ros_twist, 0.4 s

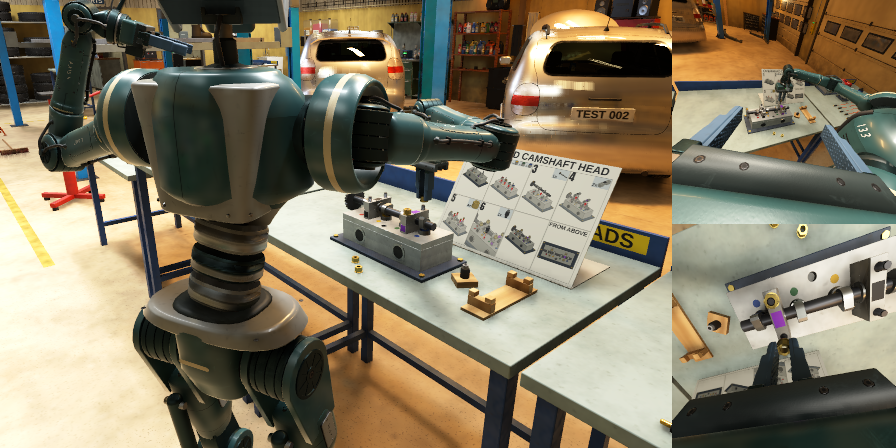R 547 -194 173, 0 0 -100, 49 87 0, 16. L 239 270 531, 55 -77 -31, -81 -58 0, 110. Base. Camera -661 -530 554, 84 41 -35, 43 -90 -1

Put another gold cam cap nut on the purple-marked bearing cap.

right_twist: {linear: {x: -0.002, y: 0.002, z: -0.025}, angular: {x: 0.02, y: 0.02, z: 0.00}}
right_gripper: {position: 0.007}
left_twist: {linear: {x: 0.000, y: 0.000, z: 0.000}, angular: {x: 0.00, y: 0.00, z: 0.00}}
left_gripper: {position: 0.110}
cmd_vel: {linear: {x: 0.000, y: 0.000}, angular: {z: 0.000}}
